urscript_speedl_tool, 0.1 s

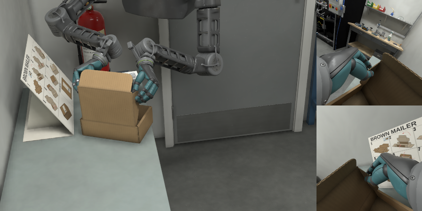R -324 896 1657, 3 55 -83, -100 -5 -7, 0, tips 17 40 124, 21 56 127, 4 52 125, -12 46 121. L -126 899 1590, -53 56 -64, -75 4 66, 0, tips 17 -40 123, 21 -56 126, 4 -52 125, -12 -49 121. Base. Camera 1897, -3 51 86, 100 5 0

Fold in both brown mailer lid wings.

speedl(in_tool([-0.019, -0.020, -0.010, 0.00, 0.00, 0.00]), a=5) # right
rq_move(255) # right
set_thumb([-0.007, -0.012, 0.008]) # right
set_index([0.000, 0.000, 0.000]) # right
set_middle([0.000, 0.000, 0.000]) # right
set_ring([0.000, 0.000, 0.000]) # right
speedl(in_tool([-0.025, 0.010, -0.007, 0.00, 0.00, 0.00]), a=5) # left
rq_move(255) # left
set_thumb([0.000, 0.000, 0.000]) # left
set_index([0.000, 0.000, 0.000]) # left
set_middle([0.000, 0.000, 0.000]) # left
set_ring([0.000, 0.000, 0.000]) # left
set_base([0.000, 0.000, 0.00])
